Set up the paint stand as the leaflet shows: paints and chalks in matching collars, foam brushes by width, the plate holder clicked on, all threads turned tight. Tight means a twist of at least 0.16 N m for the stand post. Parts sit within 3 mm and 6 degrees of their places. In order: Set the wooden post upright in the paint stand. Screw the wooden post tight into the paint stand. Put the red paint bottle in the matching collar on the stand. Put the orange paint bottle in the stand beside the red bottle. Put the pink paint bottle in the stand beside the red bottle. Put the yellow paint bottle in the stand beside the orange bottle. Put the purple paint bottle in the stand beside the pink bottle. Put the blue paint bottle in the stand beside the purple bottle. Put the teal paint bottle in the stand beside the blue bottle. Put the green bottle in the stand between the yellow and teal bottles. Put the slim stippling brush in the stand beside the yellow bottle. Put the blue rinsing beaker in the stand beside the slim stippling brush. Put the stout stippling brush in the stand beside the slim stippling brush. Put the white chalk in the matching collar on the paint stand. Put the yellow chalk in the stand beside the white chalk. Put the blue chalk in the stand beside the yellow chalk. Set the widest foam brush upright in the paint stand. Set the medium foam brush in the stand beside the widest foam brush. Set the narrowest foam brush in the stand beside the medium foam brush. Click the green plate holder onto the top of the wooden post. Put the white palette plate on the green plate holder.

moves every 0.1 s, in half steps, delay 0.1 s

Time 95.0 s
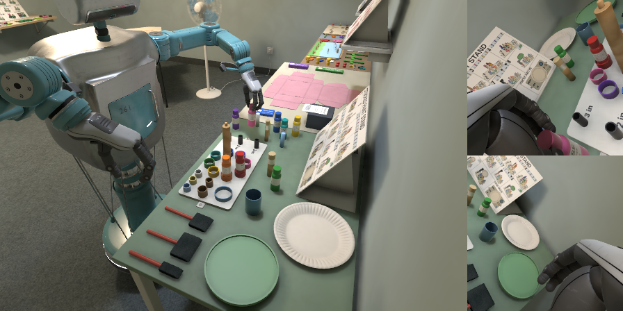C538 R446591352499600500600501491041t515519624i521575626m504575625e353564346 L518629495499600501442499582021t515471624i522436625m504434625e475577581

L484506401
L484504401
L482506400
L482508400
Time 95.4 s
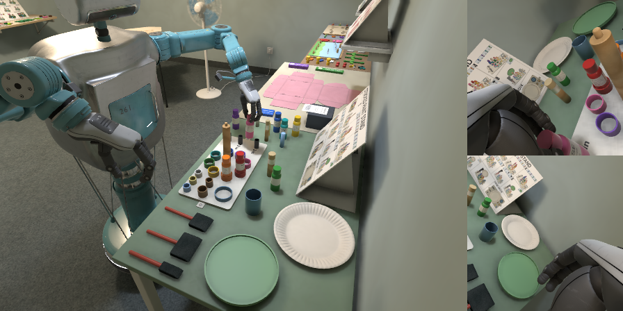C538 R446591352499600500600501491041t515519624i521575626m504575625e353564346 L513630471499600501442499582020t515470624i522436625m504434625e491578561

L484508401e539504410
L485508411e531502416
L487512427e521506429
L492518451
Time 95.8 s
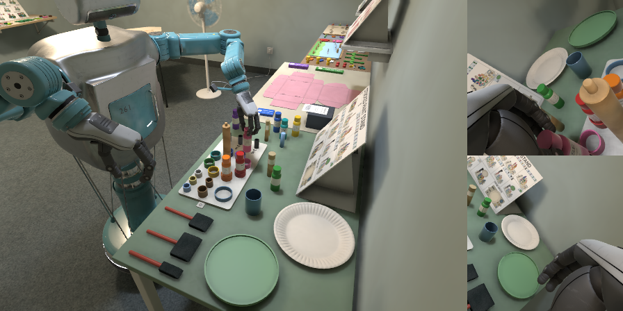C538 R446591352499600500600501491041t515519624i521575626m504575625e353564346 L510632451499600501442499582020t515470624i522436625m504434625e498579543

L497522477
L498518496
hold
L500502500
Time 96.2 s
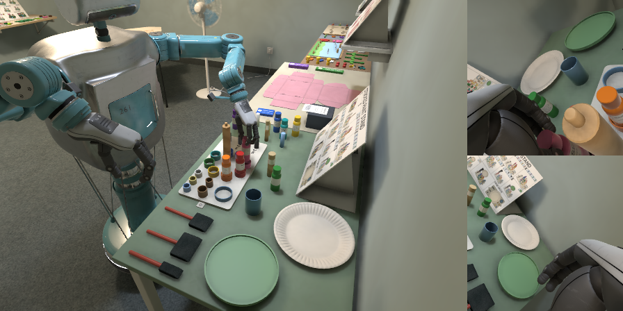C538 R446591352499600500600501491041t515519624i521575626m504575625e353564346 L509636447500600501442499582020t515470624i522436625m504434625e498581540

hold
hold
hold
L500502500500500497500
L499510501
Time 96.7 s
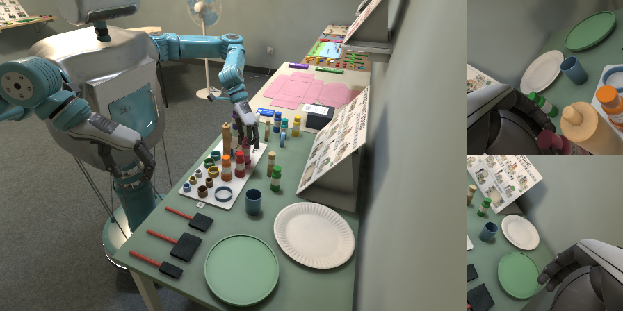C538 R446591352499600500600501491041t515519624i521575626m504575625e353564346 L509636447500600500442500582020t515470624i522436625m504434625e498581540

L499526501501500499500t503487496m500505498
L500536500
L500532500
L500522500
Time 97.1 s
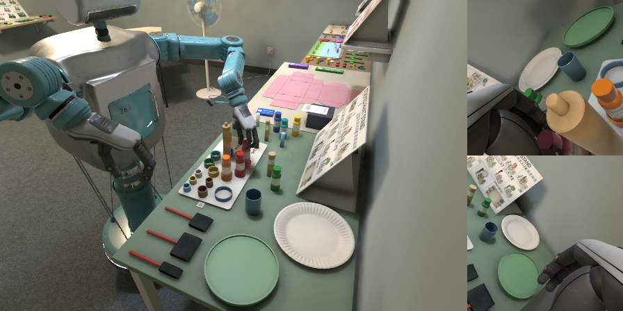C538 R446591352499600500600501491041t515519624i521575626m504575625e353564346 L509641447501600501442500582020t516471624i522436625m504435625e498584539

L500510500
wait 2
Lt501493499i499505499m500502500
L500498500t500500501i500501500m500501500
L500492500t500501500i500499500m500499500
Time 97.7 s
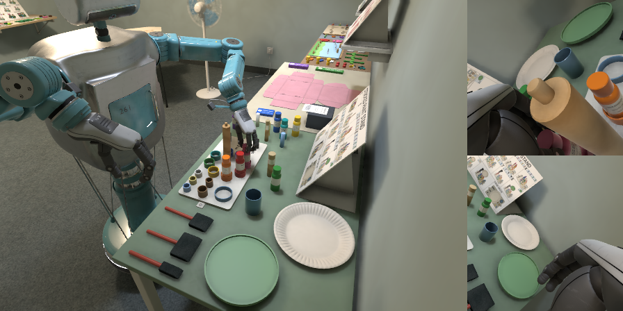C538 R446591352499600500600500491041t515519624i521575626m504575625e353564346 L509644447501600501442500582021t516471624i522436626m504435625e498585539

L500482500t500501500i500498500m500498500
L501466501t500501499i500498500m500497500
L507456507t500502500i500497500m500497500
L532462530500504500500t500508500i500491500m500492500e495472531
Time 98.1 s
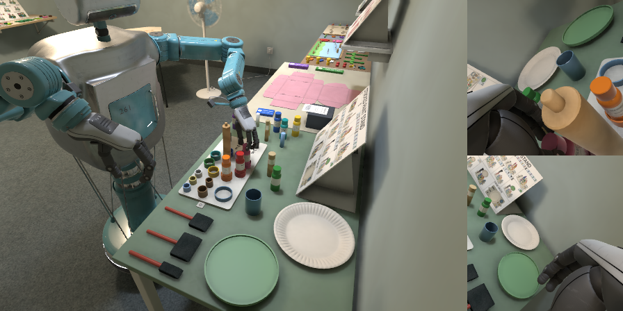C538 R446591352499600500600501491041t515519624i521575626m504575625e353564346 L509639447501600501442500582026t516473625i522433626m504432625e498582540

L556476554500506500500t500509500i500491500m500492500e488476553
L569490566500506500500t499507500
L572498569500506500500m500498500
L572502569499506501500
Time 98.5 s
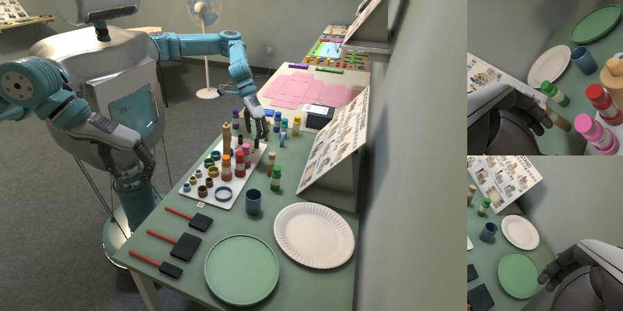C538 R446591352500600500600500491041t515519624i521575626m504575625e353564346 L519634457501600501445500584042t516481625i522425626m504424625e496579549

L572504569499504501500
L572504569500504500500
L569504569500506500500
L571504568500506500500e490498519
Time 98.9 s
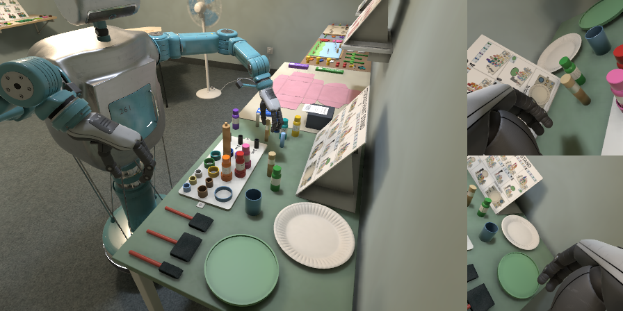C538 R446591352500600500600500491041t515519624i521575626m504575625e353564346 L537635473501600500449500586044t515482625i522424626m504424625e492580559

L572504569500506500500
L572502569501506499500
L572504569501506499500
L571504568500506500500
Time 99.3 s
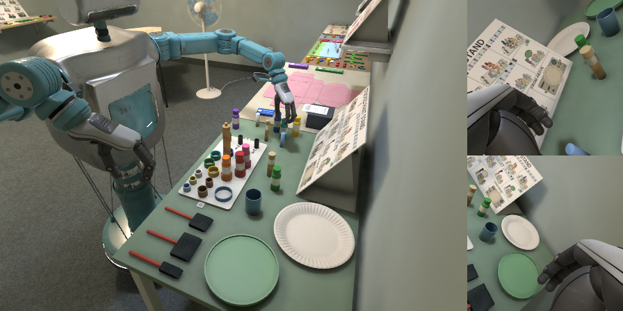C538 R446591352500600500600500491041t515519624i521575626m504575625e353564346 L550635486500600500452500588044t515482625i522424626m504424625e492581560

L569504566500506500500
L561504558501506499500
L549506547501504499500
L532510530
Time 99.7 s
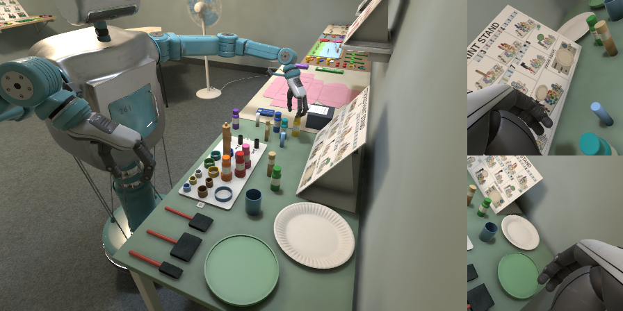C538 R446591352499600500600500491041t515519624i521575626m504575625e353564346 L565636500500600499456501590044t515482625i522424626m504424625e494583555

L516514515
L506510506
L501502501500500500500
hold
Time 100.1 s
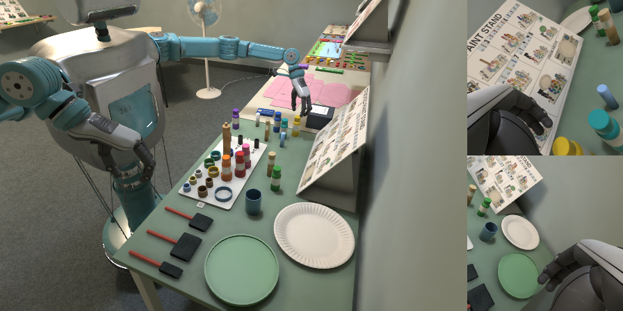C538 R446591352499600500600501491041t515519624i521575626m504575625e353564346 L569638504500600500457501590044t515482625i522424626m504424625e495585551

L500500500
L500502500t500495499i499504499m500503500
L500512497t500493499i499506499m500505500
L498524496503502500500t500494500
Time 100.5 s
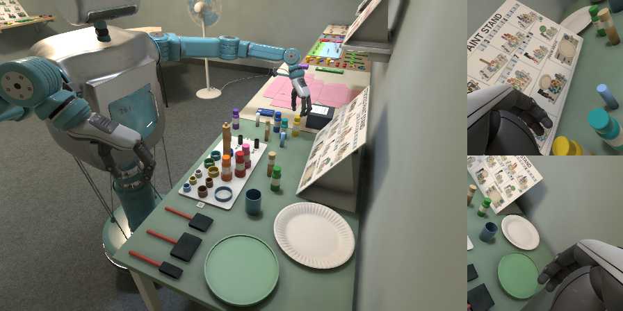C538 R446591352499600500600500491041t515519624i521575626m504575625e353564346 L569639504500600499457501590037t515479624i521427625m504426625e495585551

L500532497i500504500m500505500
L500532500t500497500i500504500m500505500
L499524501t500496500m500505500e500504497
L500516500t500496500i500504500m500505500
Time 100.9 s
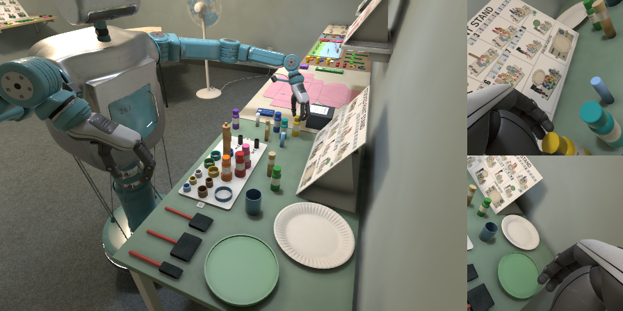C538 R446591352499600500600501491041t515519624i521575626m504575625e353564346 L569645504500600501458499591028t515475624i521432625m504432625e495587549

L501508501t500496500i500503500m500505500
L500504500t500501500i500504500m500505500
Lt500497499i500501500m500500499
Lt500491498i500503499m500501499
Lt501486497i500505499m500502499
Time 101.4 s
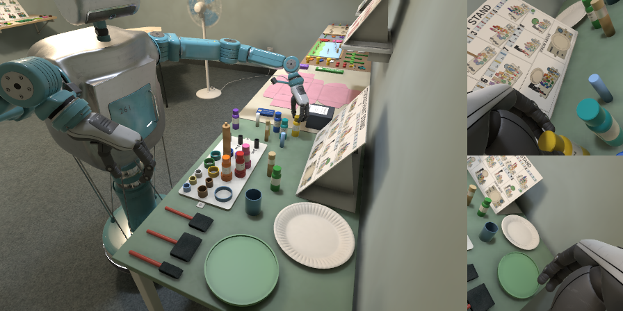C538 R446591352499600500600501491041t515519624i521575626m504575625e353564346 L569646504500600501458500591023t515473624i521435625m504436625e495587549

L500494500t501487497i500507498m500504499
L500482500t501489497
L500462500t500492498i500506498
L498444496500502500500
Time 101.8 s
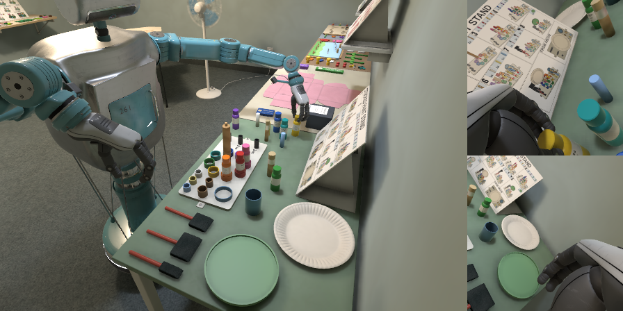C538 R446591352499600500600501491041t515519624i521575626m504575625e353564346 L569644504500600501458499591021t516471624i521435625m504435625e495586550

L492428476500506500500t500491498
L483420454500508500500t501489497
L474434428499506501500t501488497i499507498m500505498
L468456412499506501500e507476481
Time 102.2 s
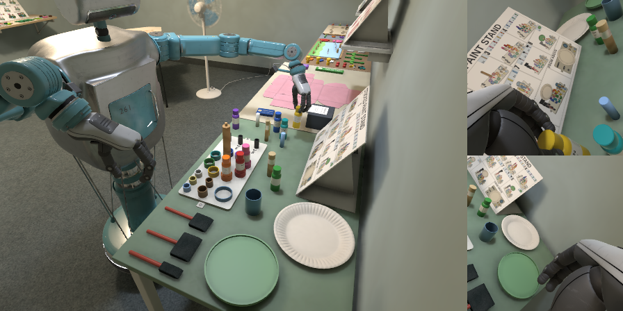C538 R446591352499600500600501491041t515519624i521575626m504575625e353564346 L567629497500600501461500592021t515471624i522435625m504435625e496580550

L464474402500508500500e509480473
L461480399500508500500e508486469
L455484402500508500500e508490469
L450484405500506500500e506490473
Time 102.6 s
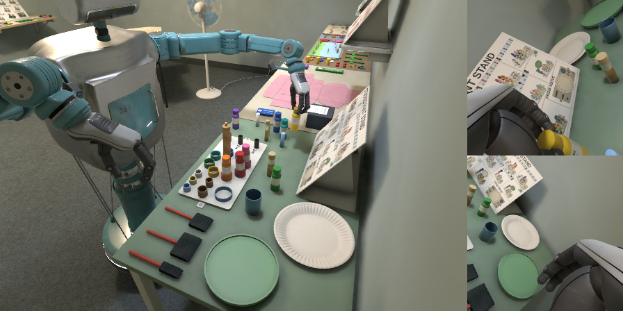C538 R446591352499600500600501491041t515519624i521575626m504575625e353564346 L559623476500600501466499594021t515471624i521435625m504436625e498576543

L443484409499506501500e505490474
L436482414499508501500e504488476
L428482422499508499500e502486483
L422484428499508499500e502486483
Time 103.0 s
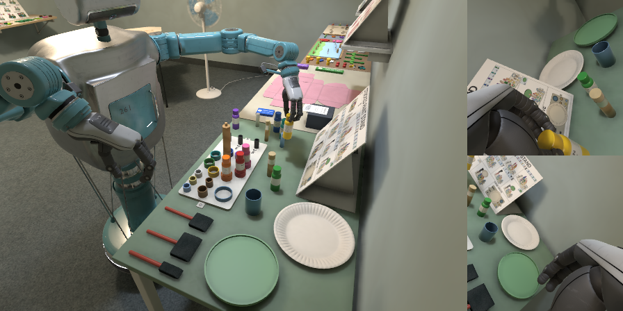C538 R446591352499600500600500491041t515519624i521575626m504575625e353564346 L546620457500600501471499596021t515471624i521435625m504436625e499574538

L415482435500506500500
L410482444499506501500
L404482453499508501500
L402482461500508500500
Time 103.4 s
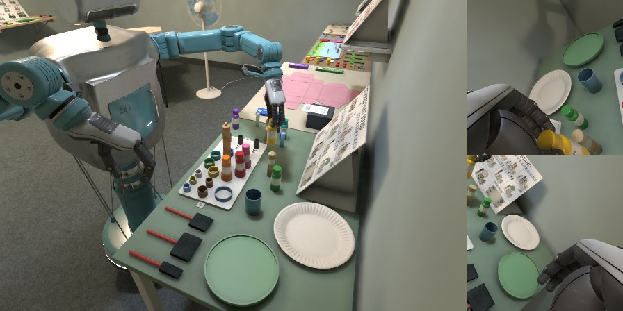C538 R446591352499600500600501491041t515519624i521575626m504575625e353564346 L527616444500600500476500597021t515471624i521435625m504436625e499571535

L397484468500508500500e500476489
L396484475499508501500
L394486484500508503500
L394490490501506501500
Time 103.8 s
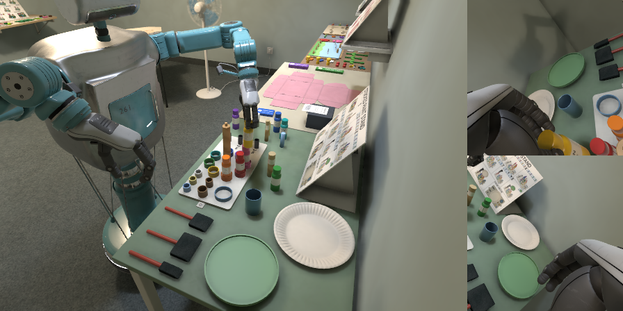C538 R446591352499600500600501491041t515519624i521575626m504575625e353564346 L508613438501600500481500598021t515471624i521435625m504436625e499567534

L395504491500506500500
L401526494500508500500e501496482
L425558497501508501500
L453582497500508503500
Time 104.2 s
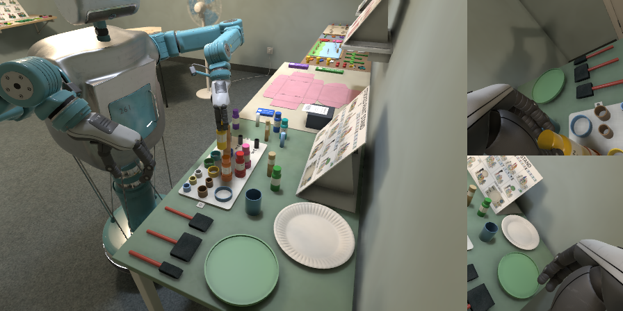C538 R446591352499600500600500491041t515519624i521575626m504575625e353564346 L485615436501600500486500599021t515471624i521435625m504436625e499565531

L477586498
L492574500500504500500
L499552501500504500500
L501532501
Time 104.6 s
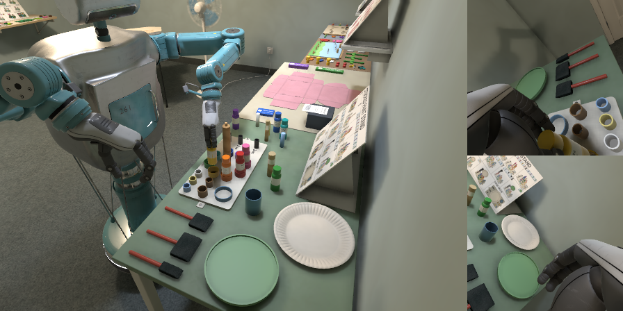C538 R446591352499600500600501491041t515519624i521575626m504575625e353564346 L479631436500600501490499600021t515471624i521435625m504436625e500574529

L503516500
hold
hold
hold
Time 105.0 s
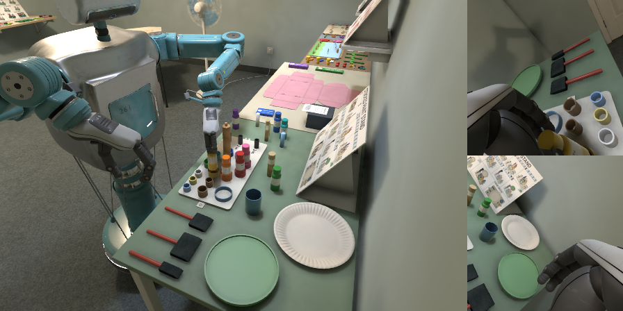C538 R446591352499600500600501491041t515519624i521575626m504575625e353564346 L479636436500600500491500600021t515471624i521435625m504436625e500577529

hold
hold
L503498500
hold
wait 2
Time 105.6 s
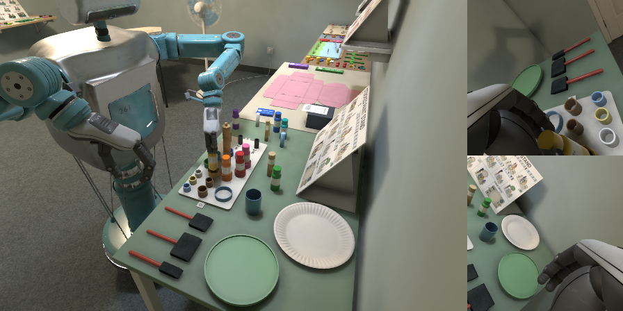C538 R446591352499600500600501491041t515519624i521575626m504575625e353564346 L479636436500600500491500600021t515471624i521435625m504436625e500577529

L499504499501500499500
L497512497
L499526499
L500536500e500514494
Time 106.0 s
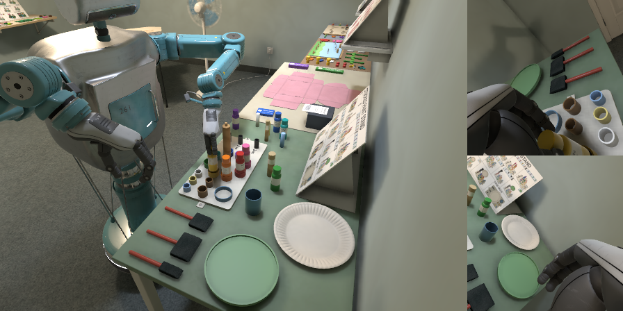C538 R446591352499600500600500491041t515519624i521575626m504575625e353564346 L479638436501600501491499600021t515471624i521435625m504436625e500578528

L500534500
L500522500
hold
L500502500
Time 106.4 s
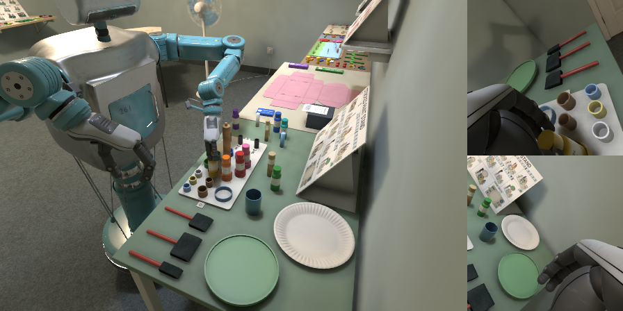C538 R446591352500600500600500491041t515519624i521575626m504575625e353564346 L479644436501600501491499600021t515471624i521435625m504436625e500581527

hold
hold
Lt500494498i500504499m501502499
L500498500t499500500i500500501m500501500
L500492500t500501500i500499500m500499500
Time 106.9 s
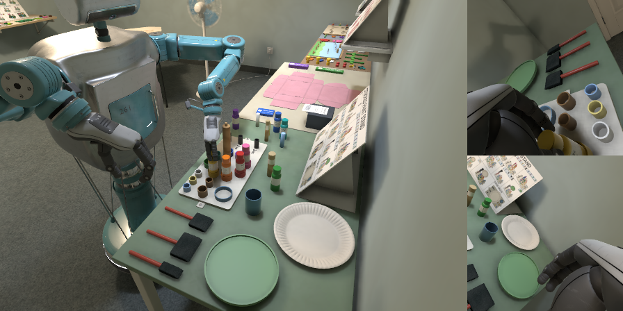C538 R446591352499600500600500491041t515519624i521575626m504575625e353564346 L479644436501600501491499600021t515472624i521435625m504435625e500581527

L500482500t500501500i500498500m500498500
L500466500t500502500i500498500m500498500
L500448500t500502500i500497500m500497500
L500426500500498500500t500508500i500491500m500491500
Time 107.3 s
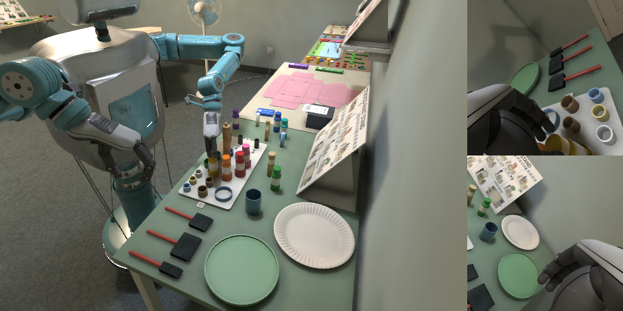C538 R446591352499600500600501491041t515519624i521575626m504575625e353564346 L479637436501600501491499600027t515474624i521432625m504433625e500577528

L500406500500496500500t500509500m500491500
L502400507500496500500t500507500e495440509
L502402516500496500500e492440517
L508416535500496500500e490454540
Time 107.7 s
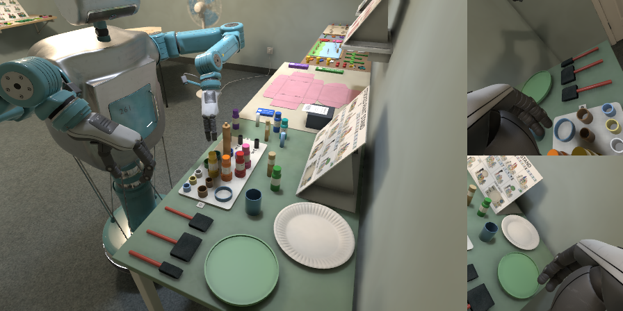C538 R446591352499600500600500491041t515519624i521575626m504575625e353564346 L479616437501600501488500599043t515482624i521424625m504424625e499565531

L514436558500496500500
L519476579501496501500
L522512590501494501500
L525530593
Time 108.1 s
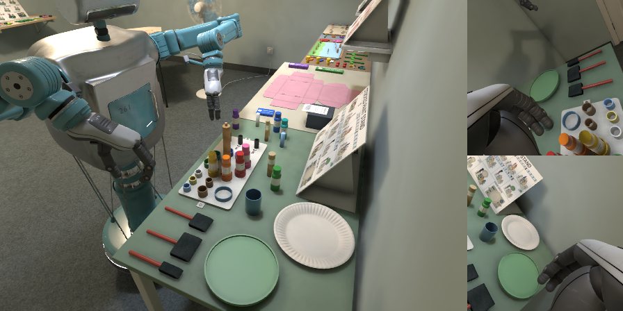C538 R446591352499600500600500491041t515519624i521575626m504575625e353564346 L482609450500600501485500599044t515483624i521424625m504424625e497562542

L525534593500496500500
L522536593500496500500
L522538593500496500500
L523538591501496501500
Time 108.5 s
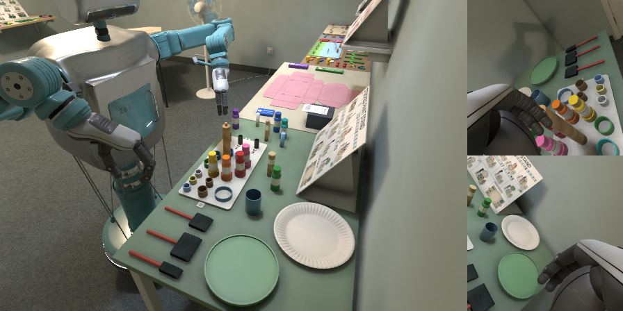C538 R446591352500600500600500491041t515519624i521575626m504575625e353564346 L488617473501600500482501598044t515483624i521424625m504424625e486571569

L523536591501496501500
L522536593503496500500
L522536593501496499500
L523536591500494500500
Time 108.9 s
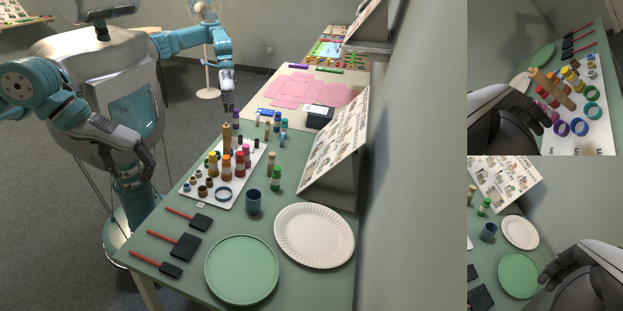C538 R446591352500600500600500491041t515519624i521575626m504575625e353564346 L493625493501600500479500598044t515483624i521424625m504424625e470575586

L525536593
L523536594501496501500e427510541
L522534590500496500500e433512533
L520530577501496499500e447508524
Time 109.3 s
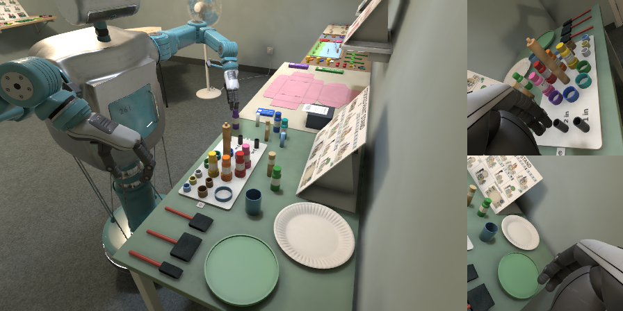C538 R446591352500600500600500491041t515519624i521575626m504575625e353564346 L497632510500600500476500597044t515483624i521424625m504424625e458577593

L517526563e464506515
L509524539500498500500e480504506
L506522520e493502502
L502514507e496498502
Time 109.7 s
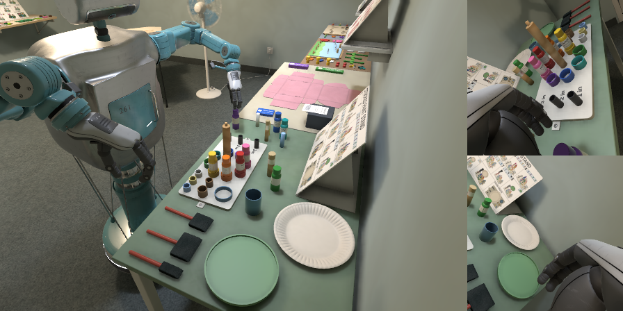C538 R446591352499600500600500491041t515519624i521575626m504575625e353564346 L500637522500600499474501597044t515483624i521424625m504424625e449578597

hold
hold
hold
L506512500501500501500t500496500i500503500m500503500
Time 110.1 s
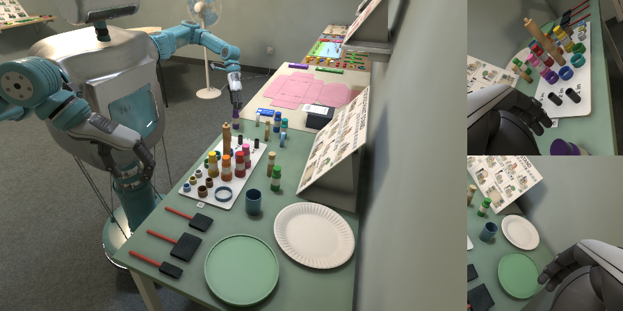C538 R446591352499600500600500491041t515519624i521575626m504575625e353564346 L500638522501600499474501597044t515483624i521424625m504424625e448578597

L510524498t500494500i500505500m500505500
L507532498501500501500
L501532501t500495500i500505500m500505500
L499524501t500496500i500505500m500505500
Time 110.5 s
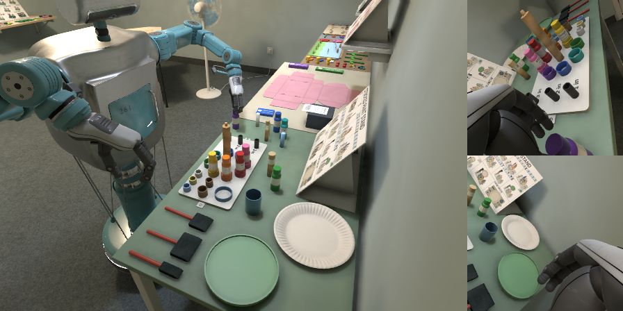C538 R446591352499600500600501491041t515519624i521575626m504575625e353564346 L502644522500600500474499597034t515477624i521429625m504428625e451578596

L499516501t500496500i500505500m500505500
L500508500t500496500i500505500m500505500
Lt500496500i500505500m500505500
L500500500t500495500i499500500m500505500
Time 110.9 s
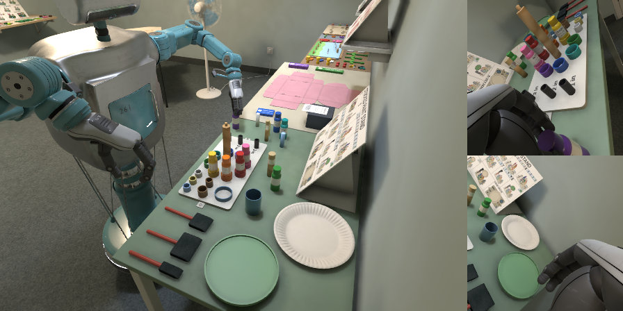C538 R446591352499600500600500491041t515519624i521575626m504575625e353564346 L502647522500600500474499597023t515473625i521435626m504435625e452578596

Lt500499500i500501500m500501500
Lt500494498i500504499m500501499
L500494500t501490497i500508498m501503498
L500484500500498500500
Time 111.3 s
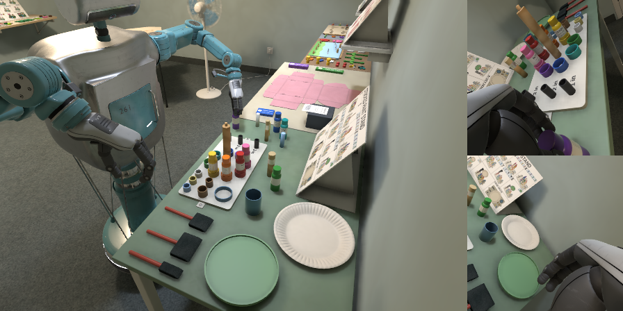C538 R446591352499600500600501491041t515519624i521575626m504575625e353564346 L502647522500600501474499597022t515472624i521435626m504436625e452578596

L500466500500492500500m500504499
L501448499500486500500t500490498
L501426496500476500500i500507498
L505412489500470500500t501489497i499508498
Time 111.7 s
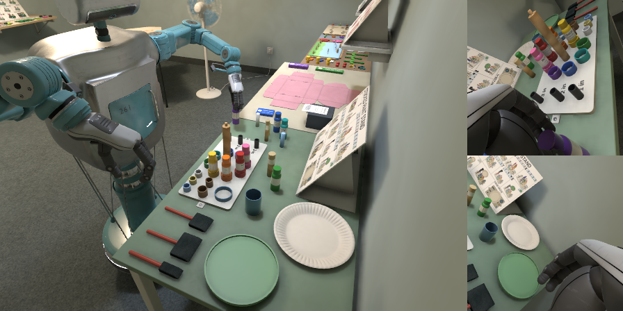C538 R446591352499600500600501491041t515519624i521575626m504575625e353564346 L502635522500600500464499593021t515472624i521435625m504436625e448577597

L518418470500468500500t501488497i499509498
L531436450500466500500t501487496m501505498
L541468431500466500500i500509497
L545498418500466500500
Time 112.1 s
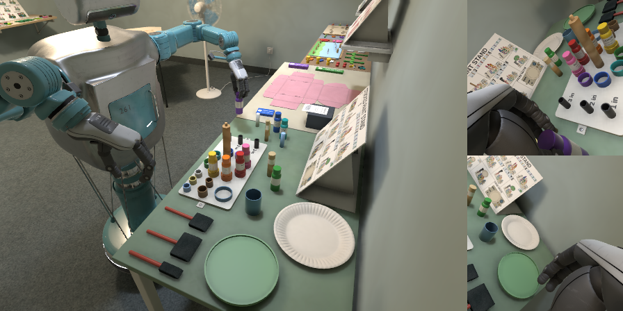C538 R446591352499600500600501491041t515519624i521575626m504575625e353564346 L508622512500600501442499581020t515471624i521436626m504436625e457576594

L539514410500466500500
L532518406499464499500
L519520402499464499500e593494420
L506520401500466500500
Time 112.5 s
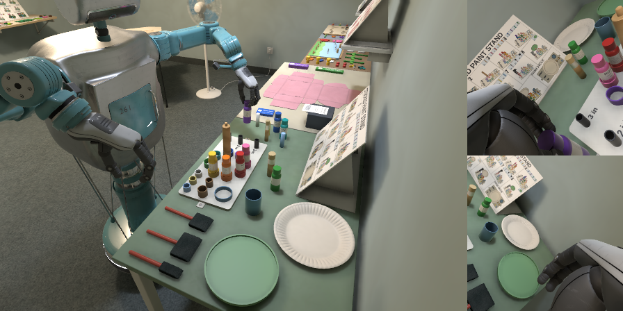C538 R446591352499600500600501491041t515519624i521575626m504575625e353564346 L514625495499600501425499566020t515472624i522436625m504436625e473576583

L494518403501466499500
L481520404500466497500
L471518406499466499500e563504383
L466518412500466500500e553504379
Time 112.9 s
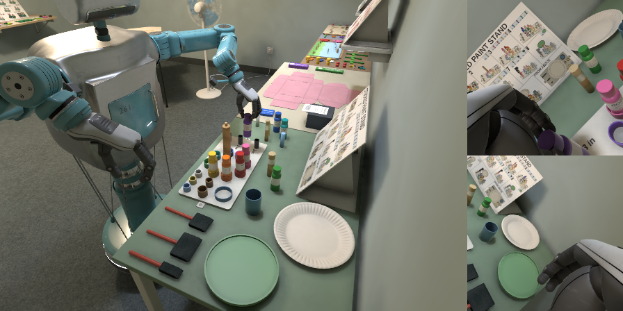C538 R446591352499600500600501491041t515519624i521575626m504575625e353564346 L512629474500600501411500546020t515472624i522436625m504436625e491576562

L467518424499470499500e537508389
L472522443500476500500
L485524469500486500500
L496522490
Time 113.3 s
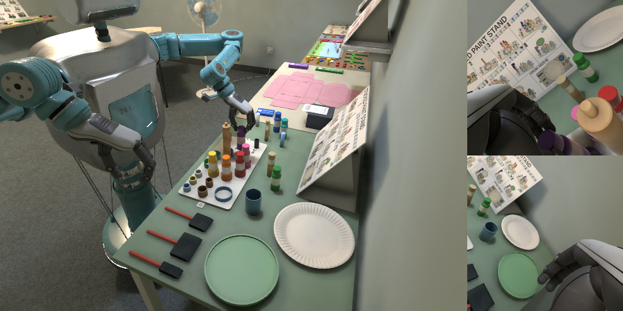C538 R446591352499600500600501491041t515519624i521575626m504575625e353564346 L505633460500600501404499527020t515472624i522436625m504436625e499577539

L497514500t502487497
hold
L500500500500500500500
hold
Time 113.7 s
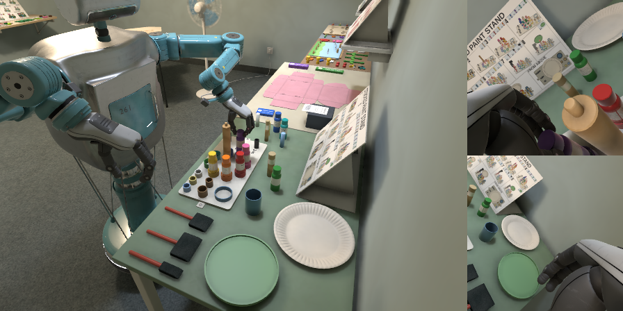C538 R446591352499600500600500491041t515519624i521575626m504575625e353564346 L505636459500600501403500526020t515472624i522436625m504437625e499579536

hold
L501504501
L501510501497500500500
L501524501
L500536500
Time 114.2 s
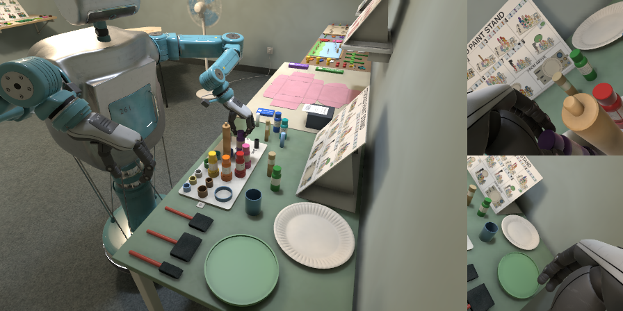C538 R446591352499600500600501491041t515519624i521575626m504575625e353564346 L505637459500600500403500526020t515472624i522436625m504437625e499580537

L500534500
L500522500
L500510500
hold
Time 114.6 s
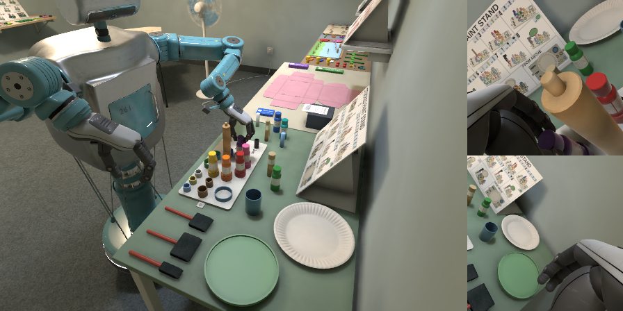C538 R446591352499600500600501491041t515519624i521575626m504575625e353564346 L505643459500600500403500526020t515472624i522436625m504437625e499584537

hold
Lt501493498i499504499m500502499
L500498500t499500500i500500501m500500501
L500490500t500501500i500499500m500499500
L500482500500498500500t500501500i500499500m500498500
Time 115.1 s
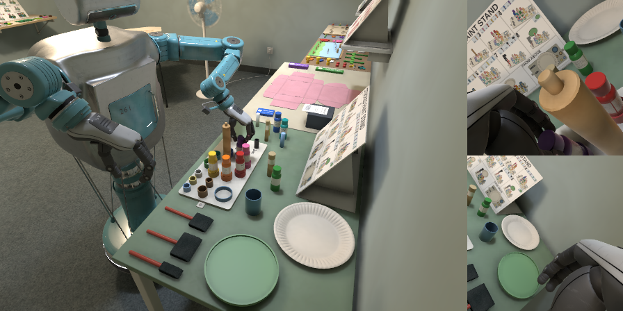C538 R446591352499600500600501491041t515519624i521575626m504575625e353564346 L505643459500600500403500526023t515473624i521435626m504436626e499584537

L504464504500496500500t500502500i500498499m500498499e501476501
L510454513500492500500t500502500i500497500m500497500e500468511
L532464542500482500500t500508500i500492500m500491500
L557482571501474501500t500508500i500491500m500490500
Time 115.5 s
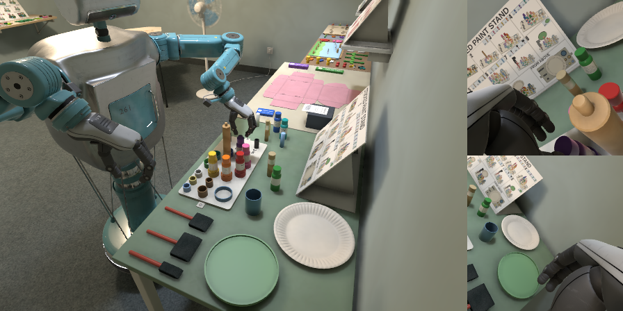C538 R446591352500600500600500491041t515519624i521575626m504575625e353564346 L507636461500600499402500521028t515475625i522432625m504433625e499580538

L568494585501470501500
L570500586500470500500
L570504586501470499500e479496560
L570504586501468499500e480494550
